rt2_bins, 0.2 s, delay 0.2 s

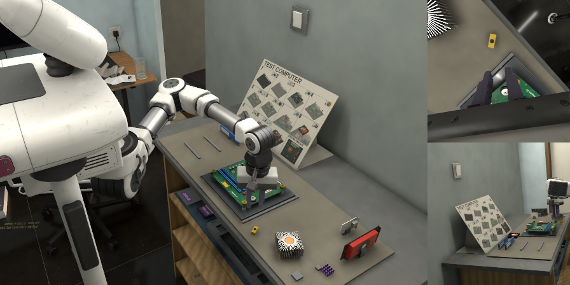R 594 -125 79, 0 0 -100, -84 54 0, 23. Base. Camera 84 -765 827, 42 72 -55, 86 -50 0

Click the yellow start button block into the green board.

0 122 118 117 128 128 100 202 128 128 128
